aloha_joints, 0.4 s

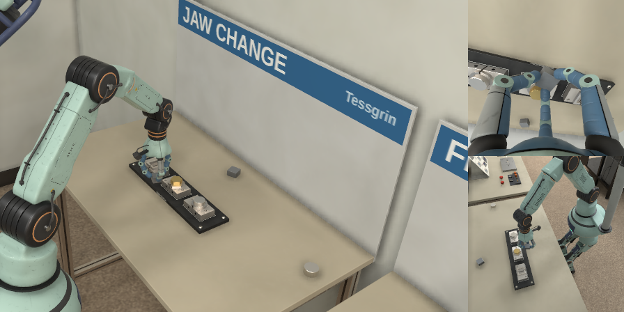R joints -24 27 97 -4 49 -49, 456 206 99, -1 0 -100, 25 97 0, 28, tips 0 -18 145, 21 11 146, -22 11 146. Torso joints 274. Base. Camera -305 -1116 1128, 54 66 -53, 80 -60 7
[-0.415, 0.464, 1.695, -0.067, 0.862, -0.863, 0.20, 0.000, -0.018, 0.145, 0.021, 0.011, 0.146, -0.022, 0.011, 0.146, 0.274, 0.000, 0.000, 0.000]

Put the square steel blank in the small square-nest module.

[-0.518, 0.666, 1.334, -0.069, 1.018, -0.989, 0.09, 0.000, -0.011, 0.141, 0.004, 0.005, 0.138, -0.005, 0.005, 0.139, 0.274, 0.000, 0.000, 0.000]
